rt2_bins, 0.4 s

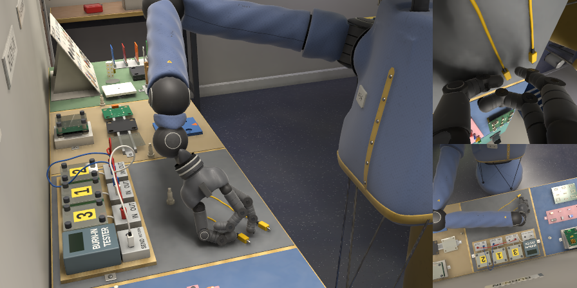R 517 144 18, -50 30 -81, -87 -12 48, 0, tips 0 -14 160, 15 29 178, -15 -25 119. Base. Camera 722 1132 720, -15 -89 -42, -98 18 -4

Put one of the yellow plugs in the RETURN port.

0 128 128 128 128 128 128 255 128 141 131 128 110 123 128 128 128 128 128 128
